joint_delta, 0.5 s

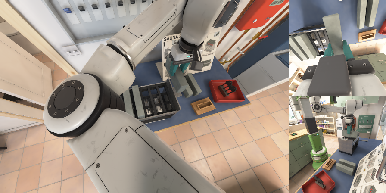R joints -59 79 83 101 -80 -99 -56, 783 63 306, 1 1 -100, 27 -96 -1, 34. Torso joints 533. Camera 502 197 651, 41 1 -91, 3 -100 0

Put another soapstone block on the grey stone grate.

R307488524587502502609488
